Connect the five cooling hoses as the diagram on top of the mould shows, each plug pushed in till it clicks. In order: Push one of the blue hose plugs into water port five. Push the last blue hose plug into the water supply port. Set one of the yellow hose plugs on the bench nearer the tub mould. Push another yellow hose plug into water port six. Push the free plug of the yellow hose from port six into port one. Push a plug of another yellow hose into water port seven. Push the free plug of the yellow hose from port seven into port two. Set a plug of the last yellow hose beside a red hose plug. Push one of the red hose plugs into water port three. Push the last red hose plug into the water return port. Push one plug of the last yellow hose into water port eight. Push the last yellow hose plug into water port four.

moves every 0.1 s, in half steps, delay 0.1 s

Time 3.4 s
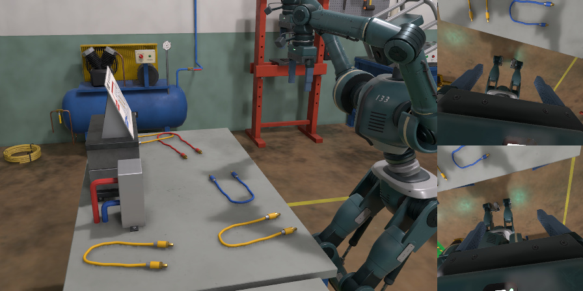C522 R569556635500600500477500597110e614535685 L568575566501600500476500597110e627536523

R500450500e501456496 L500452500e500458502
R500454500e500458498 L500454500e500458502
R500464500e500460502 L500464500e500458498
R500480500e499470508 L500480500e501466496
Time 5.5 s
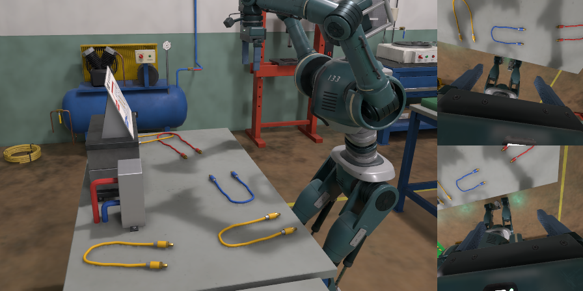C522 R528545652500600500478500597110e573522702 L526564583501600500477500597110e586523539

B546468499
B542471499
B536475499
B530479499
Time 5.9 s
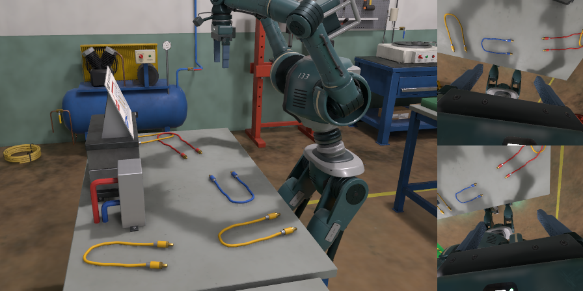C522 R504545661500600500478500598110e550522711 L503564592501600500477500597110e562523548

B522484499
B514490500
hold
hold
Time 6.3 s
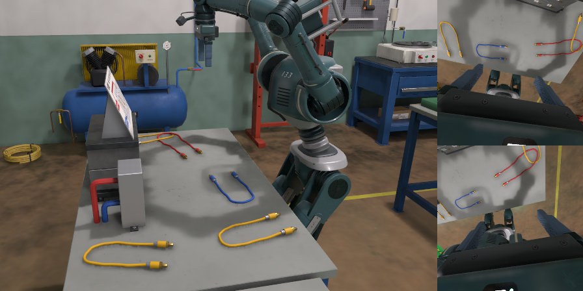C522 R492545666500600500478500598110e538522716 L491564597501600500477501597110e550523553

hold
hold
hold
hold
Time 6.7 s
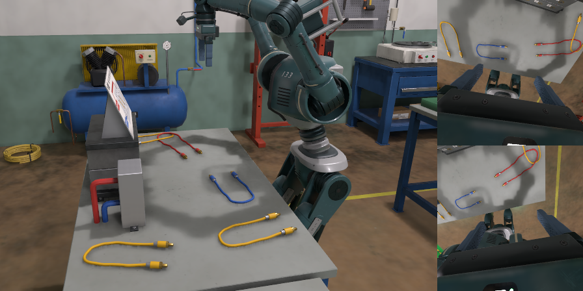C522 R493544666500600500478500598110e538522716 L492564597501600500477500597110e550523553

hold
hold
L500502502502500500500
L498508510506498499500
L499514518512496498500
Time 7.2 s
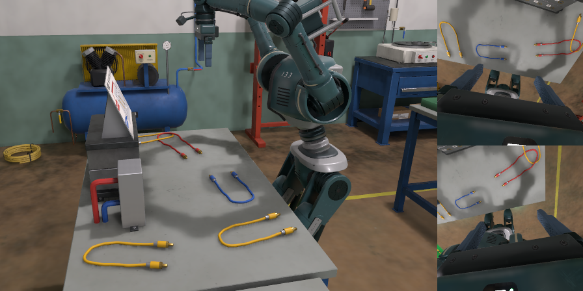C522 R493544666500600500478500598110e538522716 L491564597501600500477500597110e550523553

L499520528519492495500
L500524540528488492500
L502526551534484489500
L505528558539480486500
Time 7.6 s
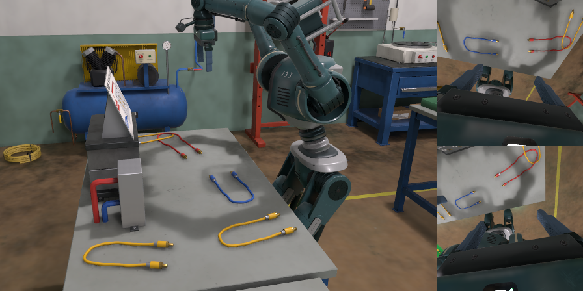C522 R493544666500600500478500598110e538522716 L491568603504599514471487595110e548525550

L508524566546474481500
L507516572551468476500
L509506572556464468500
L507496572557458461500
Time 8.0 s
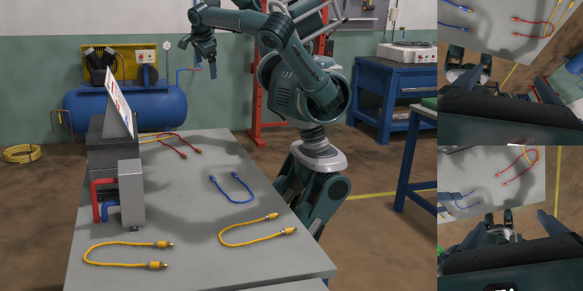C522 R493544666500600500478500598110e538522716 L492573617511588547450464579110e544531543

L503486567559452451500
L495476558560446441500
L485468544559444433500
L473468528559442422500
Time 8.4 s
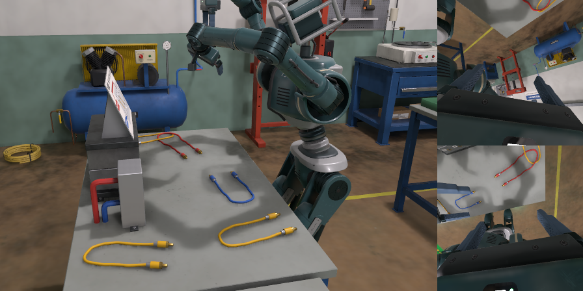C522 R493544666500600500478500598110e538522716 L493571632512554583415463537110e540542533

L462474510556440414500
L451486490554440405500
L444502473551442399500
L442524458547444394500
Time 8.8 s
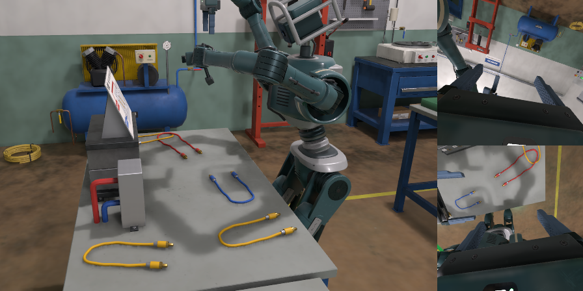C522 R493544666500600500478500598110e538522716 L485565635490513599403520488110e539555523

L445550449544446392500
L455574442540448391500
L470596436536448392500
L488614435532450392500
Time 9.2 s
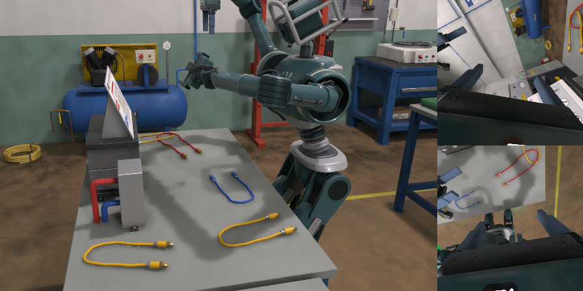C522 R493544666500600500478500598110e538522716 L474576624455504589459588476110e541569514

L510626437527454395500
L532630442522456400500
L551628447516458403500e533544473
L569624450511460409500e532542479
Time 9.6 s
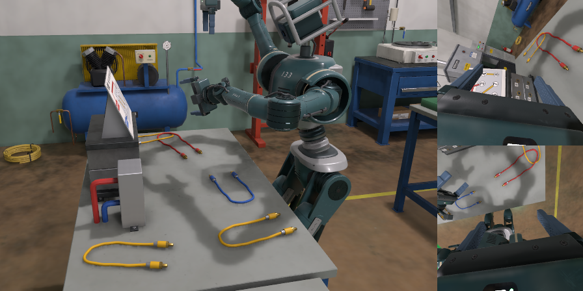C522 R493544666500600500478500598110e538522716 L476602611438531572541591496110e548582506

L582614455507464416500e533538481
L590600460502468423500e531530483
L591586464499472431500e529522484
L590572468495476441500e526522488
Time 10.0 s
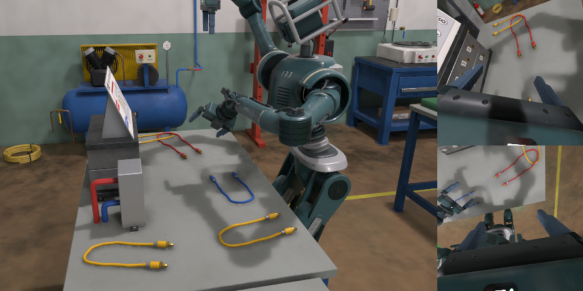C522 R493544666500600500478500598110e538522716 L493627601451564559586548519110e555590502

L583556473494480448500e522520491
L575544478495484457500e519516493
L562534482493488466500e515510492
L547522485494492475500e511504494
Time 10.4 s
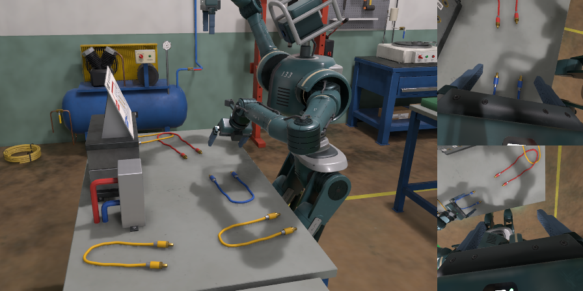C522 R493544666500600500478500598110e538522716 L512640595472581551594512533110e561595500

L530514489497494483500e509504497
L515506494497498491500
L506502499
hold
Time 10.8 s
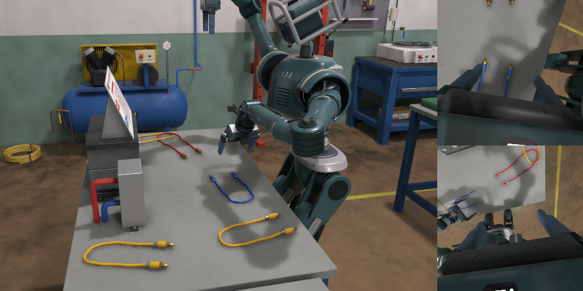C522 R493544666500600500478500598110e538522716 L520643592481586547593500538110e563595499

hold
L498514502500500500460
L498530502502500498460
L498536500502500498460
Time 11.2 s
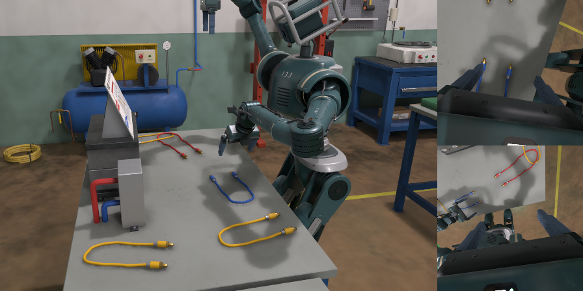C522 R493544666500600500478500598110e538522716 L520645593481586547593500537104e562596499

L500538500500500500460
L500534500500500500460
L500528500500500500460
L500518500500500500464
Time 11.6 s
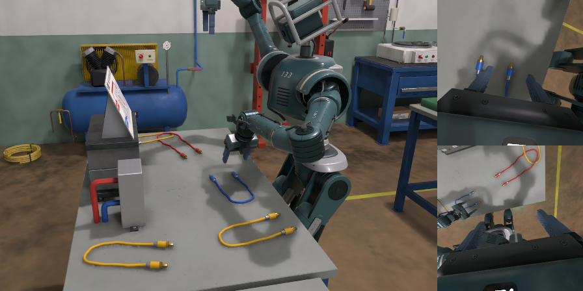C522 R493544666500600500478500598110e538522716 L519653593482586547593499537068e563600499

hold
hold
hold
L499518506
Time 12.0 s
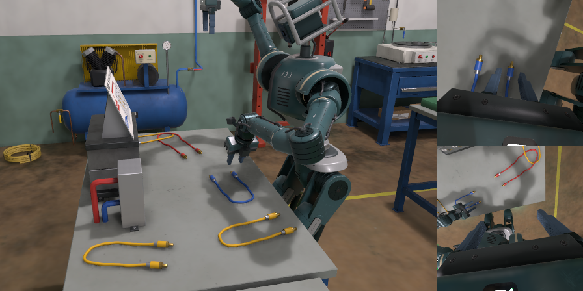C522 R493544666500600500478500598110e538522716 L520654593482586547593499537036e563601500

L500540512
L502554514502498500500
L502556514
L501546508
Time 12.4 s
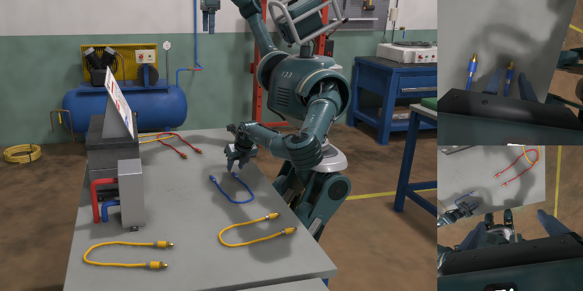C522 R493544666500600500478500598110e538522716 L520663595481586548593499538036e562605501

L499534504
hold
L500504500
hold
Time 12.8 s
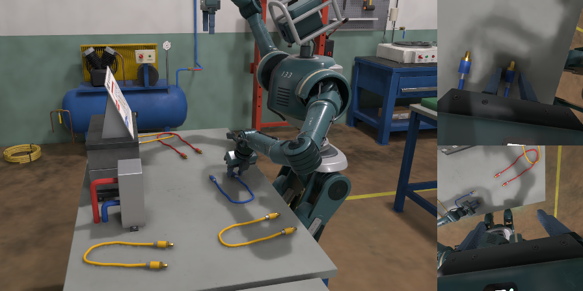C522 R493544666500600500478500598110e538522716 L520669596481586548593499538036e561609503

L500500500500500502472
hold
hold
hold
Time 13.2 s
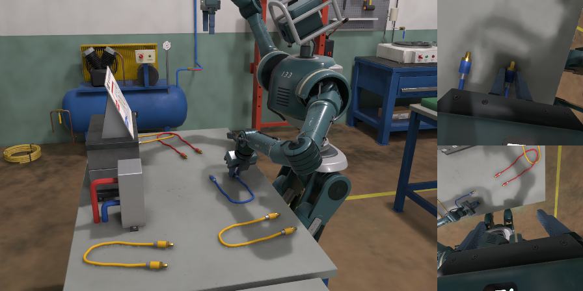C522 R493544666500600500478500598110e538522716 L520669596480586548593500538018e562609503

hold
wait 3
L498480498
L494456497500496500500
L480438497500486500500e486468498
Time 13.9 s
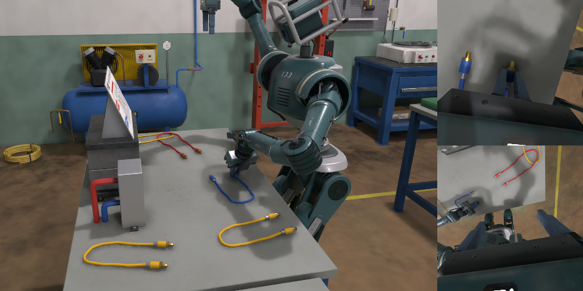C522 R493544666500600500478500598110e538522716 L520668596481586548593500538016e562609502

L462430494500476498500
L435426488500462498500
L414432480500448500500
L402454478500440502500
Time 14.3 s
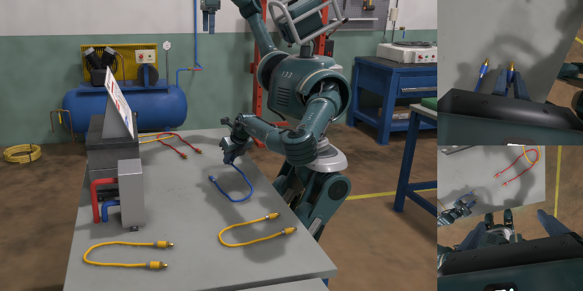C522 R493544666500600500478500598110e538522716 L511653594473586543584499554016e558602502

L397476475502436502500
L395490475502434500500
L395496473500434500500e445504540
L395500473500434502500e444502544
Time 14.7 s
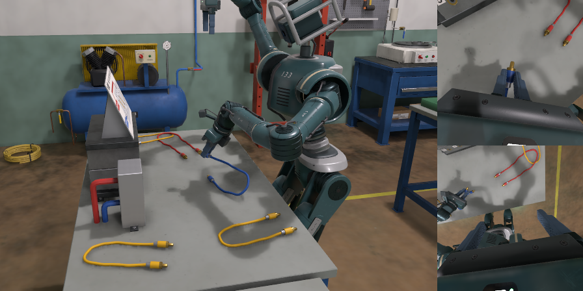C522 R493544666500600500478500598110e538522716 L489646589456586526550499586016e548602508

L399506474500434502500e445506550
L401518474500436500500e446512556
L405530475500440500500e450516561
L415536476500454502500e461518554
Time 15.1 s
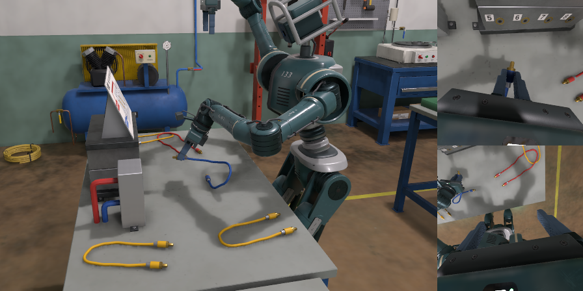C522 R493544666500600500478500598110e538522716 L467648583449586502504500600016e536603519

L428534480500468502500e470514546
L446528485500484500500
L461522492
L481512495500500500500
